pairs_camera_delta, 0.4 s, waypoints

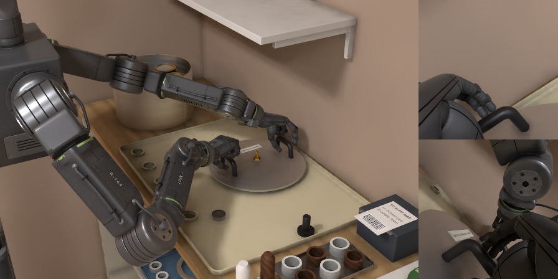R 55 53 1502, 45 54 71, 51 -81 30, 33, tips 13 17 104, 19 62 105, 5 63 105, -9 34 55, -18 33 50. L 216 13 1573, 38 85 36, -85 47 -22, 36, tips 13 -15 104, 20 -63 105, 5 -64 105, -9 -34 55, -18 -33 50. Base. Camera 832, -3 -87 -49

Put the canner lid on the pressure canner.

R: position x=+0 y=+0 z=+0 rotation rx=-0.1 ry=+0.0 rz=+0.0 grip=-6 thumb thumb_x=+0 thumb_y=+3 thumb_z=+0 index index_x=+0 index_y=-4 index_z=+0 middle middle_x=+0 middle_y=-4 middle_z=+0 ring ring_x=+1 ring_y=+0 ring_z=+0 little little_x=+0 little_y=+0 little_z=+1 | L: position x=+0 y=+0 z=+0 grip=-9 thumb thumb_x=+0 thumb_y=-5 thumb_z=+0 index index_x=+0 index_y=+5 index_z=+0 middle middle_x=+0 middle_y=+4 middle_z=+0 ring ring_x=+0 ring_y=+0 ring_z=+0 little little_x=+0 little_y=+1 little_z=+0 | base forward=+0 left=+0 turn_left=+0.0
